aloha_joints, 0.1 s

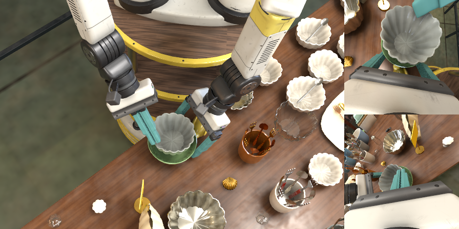R joints 14 24 11 142 126 24 33, 526 -54 118, 49 48 -73, 38 -87 -32, 2. L joints -8 34 -5 140 125 20 3, 479 28 30, 27 -39 -88, -82 -57 0, 100. Camera 901 -15 1103, -41 0 -91, -9 99 4
[-0.143, 0.592, -0.092, 2.446, 2.186, 0.342, 0.060, 0.91, 0.236, 0.416, 0.186, 2.477, 2.198, 0.424, 0.568, 0.02]

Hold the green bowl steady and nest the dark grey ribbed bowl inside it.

[-0.142, 0.592, -0.091, 2.446, 2.184, 0.342, 0.060, 0.91, 0.208, 0.443, 0.150, 2.486, 2.254, 0.466, 0.499, 0.00]
